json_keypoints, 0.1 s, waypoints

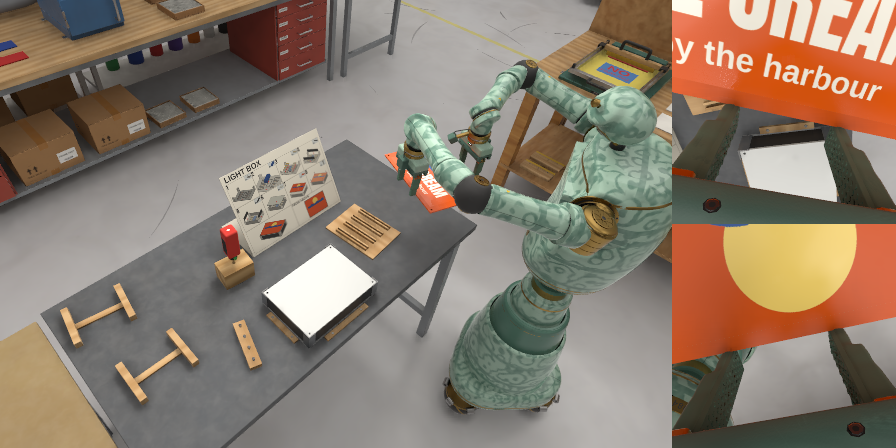R 398 -26 307, -2 -2 -100, 77 -63 0, 66. L 546 152 308, 1 3 -100, -78 63 1, 66. Base. Camera 286 1265 1305, 27 -62 -73, -89 -45 5
{"right": {"points": [400.4, -23.7, 426.6, 364.3, 1.2, 306.9, 431.2, -53.5, 306.4]}, "left": {"points": [544.5, 148.9, 428.3, 512.7, 179.5, 308.6, 579.5, 124.9, 308.0]}, "base": [0.0, 0.0, 0.000]}

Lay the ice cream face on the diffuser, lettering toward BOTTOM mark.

{"right": {"points": [401.2, -22.6, 428.3, 367.5, 4.9, 308.4, 434.9, -49.2, 308.2]}, "left": {"points": [544.1, 145.3, 428.2, 509.9, 172.6, 308.6, 576.4, 118.6, 307.9]}, "base": [1.4, 25.8, -0.033]}
